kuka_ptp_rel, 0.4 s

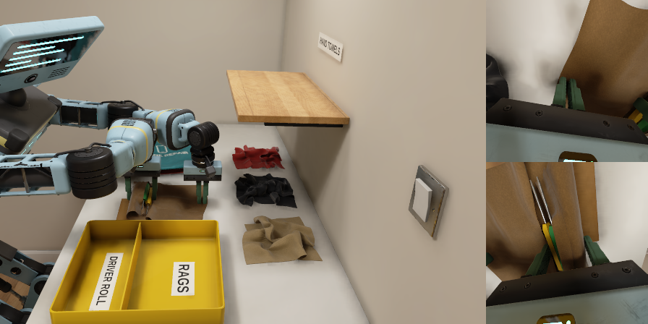R joints 131 14 -93 97 97 -87 -8, 480 0 25, -1 1 -100, -100 0 1, 63. L joints 125 -8 -84 33 85 -93 -49, 661 -4 13, 0 1 -100, -100 0 0, 6. Torso joints 272. Base. Camera 627 -1196 661, 12 91 -40, 99 -10 5

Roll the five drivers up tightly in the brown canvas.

L: PTP_REL {A1 0.06, A2 0.37, A3 -0.21, A4 0.89, A5 -0.77, A6 1.09, A7 0.45}
L: GRIP(8.1)
